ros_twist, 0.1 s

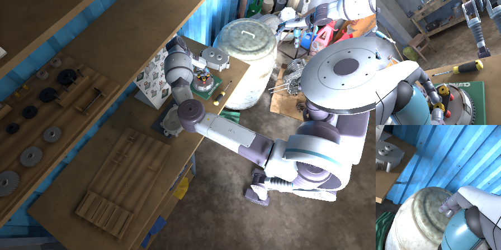R 299 -653 151, -1 0 -100, 94 -35 0, 119, tips 21 -14 152, 30 130 154, 6 130 155. L 698 -220 98, 0 -3 -100, 91 42 -2, 3, tips 24 -42 133, 27 -75 136, 9 -56 79. Base. Camera 324 556 1185, 23 -37 -90, -89 -44 -5

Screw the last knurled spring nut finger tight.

right_twist: {linear: {x: 0.000, y: 0.000, z: 0.000}, angular: {x: 0.00, y: 0.00, z: 0.00}}
right_gripper: {position: 0.119}
right_thumb: {thumb_x: 0.000, thumb_y: 0.000, thumb_z: 0.000}
right_index: {index_x: 0.000, index_y: 0.000, index_z: 0.000}
right_middle: {middle_x: 0.000, middle_y: 0.000, middle_z: 0.000}
left_twist: {linear: {x: -0.007, y: 0.001, z: -0.001}, angular: {x: -0.02, y: 0.00, z: -1.90}}
left_gripper: {position: 0.000}
left_thumb: {thumb_x: 0.000, thumb_y: 0.000, thumb_z: 0.000}
left_index: {index_x: 0.000, index_y: 0.000, index_z: 0.000}
left_middle: {middle_x: 0.000, middle_y: 0.000, middle_z: 0.000}
cmd_vel: {linear: {x: 0.000, y: 0.000}, angular: {z: 0.00}}
